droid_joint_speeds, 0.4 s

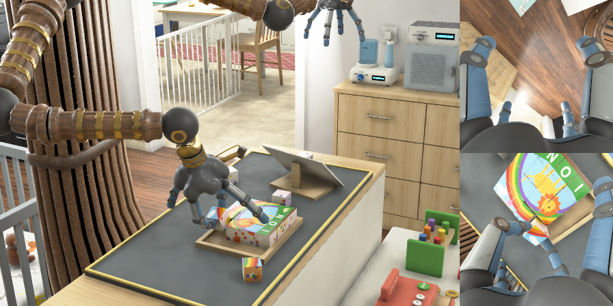R joints 85 61 -99 104 78 -76 114, 582 -400 87, 9 37 -92, -7 -92 -38, 36, tips 0 -28 179, 132 0 168, 0 28 179, -131 0 169. L joints 14 65 60 81 -58 -112 9, 575 755 290, 0 0 -100, 0 -100 0, 195, tips 0 110 179, 110 0 179, 0 -110 179, -110 0 179. Torso joints 467. Base. Camera 1180 -1656 801, -38 85 -37, 92 39 -4

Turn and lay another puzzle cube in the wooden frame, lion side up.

[-0.03, -0.02, -0.04, -0.06, -0.02, 0.05, -0.02, 0.89, 0.000, 0.000, 0.000, 0.000, 0.000, 0.000, 0.000, 0.000, 0.000, 0.000, 0.000, 0.000, 0.00, 0.00, 0.00, 0.00, 0.00, 0.00, 0.00, 0.00, 0.000, 0.000, 0.000, 0.000, 0.000, 0.000, 0.000, 0.000, 0.000, 0.000, 0.000, 0.000, -0.002, 0.000, 0.000, 0.000]
